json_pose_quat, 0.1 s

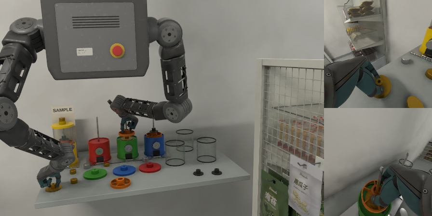R 512 -77 158, 34 24 -91, 57 -82 -1, 18, tips 15 23 124, 15 68 125, 7 44 63, -10 42 56. L 176 260 19, 40 -7 -91, -17 -98 0, 10, tips 15 -28 124, 16 -62 126, 6 -44 74, -10 -40 66. Base. Camera -1067 -79 572, 97 -12 -19, -13 -99 -3
{"right": {"position": [0.512, -0.077, 0.158], "rotation": [0.067, -0.932, -0.294, -0.204], "gripper": 0.018, "thumb": [0.015, 0.023, 0.124], "index": [0.015, 0.068, 0.125], "middle": [0.007, 0.044, 0.063], "ring": [-0.010, 0.042, 0.056]}, "left": {"position": [0.176, 0.260, 0.019], "rotation": [0.019, 0.974, -0.085, 0.207], "gripper": 0.010, "thumb": [0.015, -0.028, 0.124], "index": [0.016, -0.062, 0.126], "middle": [0.006, -0.044, 0.074], "ring": [-0.010, -0.040, 0.066]}, "base": [0.000, 0.000, 0.000]}

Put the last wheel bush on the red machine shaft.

{"right": {"gripper": 0.003, "thumb": [0.017, 0.042, 0.119], "index": [0.018, 0.049, 0.119]}, "left": {"gripper": 0.006, "thumb": [0.015, -0.031, 0.125], "index": [0.016, -0.058, 0.125], "ring": [-0.011, -0.040, 0.066]}}
